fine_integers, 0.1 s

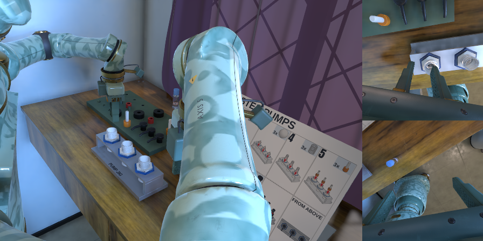R 441 -234 283, 0 0 -100, 0 -100 0, 110. L 427 295 135, 0 0 -100, -6 -100 0, 32. Base. Camera 259 -546 614, 37 78 -50, 92 -39 8
44115,-23374,28320,-31412,2,15,11000,42714,29461,13478,31359,-903,35,3180,0,0,0

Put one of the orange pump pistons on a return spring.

44140,-23332,28314,-31415,2,19,11000,45518,34289,13425,31363,-766,27,2580,-4,-19,2
